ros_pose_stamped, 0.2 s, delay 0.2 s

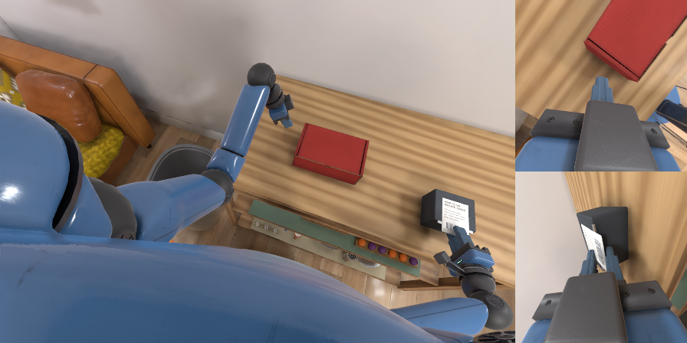R 431 -483 81, 91 -2 -42, -42 1 -91, 19. L 617 96 137, 18 -39 -91, -91 -42 0, 0. Base. Camera 90 21 792, 43 15 -89, 33 -94 0
right_pose: {position: {x: 0.4314, y: -0.4829, z: 0.0812}, orientation: {x: -0.591, y: 0.603, z: -0.382, w: 0.376}}
right_gripper: {position: 0.0194}
left_pose: {position: {x: 0.6172, y: 0.0958, z: 0.1371}, orientation: {x: 0.821, y: -0.528, z: 0.183, w: 0.117}}
left_gripper: {position: 0.0000}
base: {forward: 0.0000, left: 0.0000, turn_left: 0.000}

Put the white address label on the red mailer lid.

right_pose: {position: {x: 0.4313, y: -0.4829, z: 0.0814}, orientation: {x: -0.590, y: 0.602, z: -0.383, w: 0.376}}
right_gripper: {position: 0.0000}
left_pose: {position: {x: 0.6171, y: 0.0959, z: 0.1371}, orientation: {x: 0.821, y: -0.528, z: 0.183, w: 0.117}}
left_gripper: {position: 0.0012}
base: {forward: -0.0001, left: -0.0001, turn_left: 0.000}
